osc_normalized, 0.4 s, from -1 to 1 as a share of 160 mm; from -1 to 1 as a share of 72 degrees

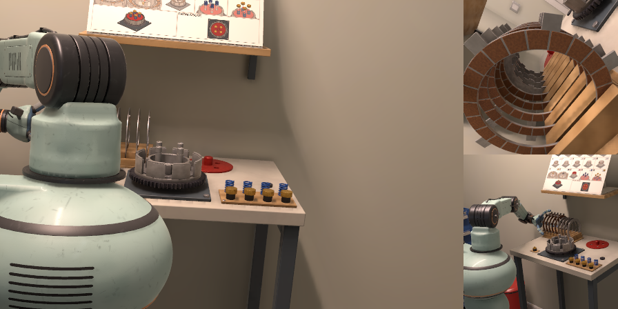R 568 103 78, 2 -100 -5, -1 5 -100, 142, tips 0 -91 141, 78 46 142, -79 45 142. Base. Camera -1040 -140 431, 97 -11 -24, -9 -99 9

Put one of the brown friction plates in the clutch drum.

[-0.001, 0.011, 0.000, 0.000, 0.000, 0.000, -1.00, 0.000, 0.036, 0.020, -0.043, -0.027, 0.028, 0.027, -0.015, 0.021, 0.000, 0.000, 0.000]
